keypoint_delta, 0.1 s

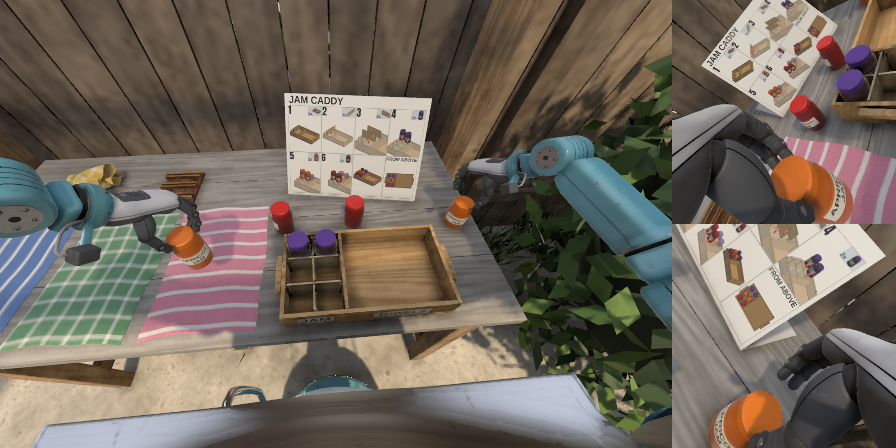R 356 473 456, 0 100 0, -37 0 93, 61, tips 15 9 124, 21 85 126, 4 84 125. L -303 392 268, 0 100 0, -50 0 -86, 43, tips 14 -15 124, 21 -74 125, 4 -73 125. Base. Camera 1395, 0 80 60, 100 0 0

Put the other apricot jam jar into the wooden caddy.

R501525500502500496499500504t500500500i500501500m500499500 L500499500507500513493500487t503464490i499524492m501513495 B500500500
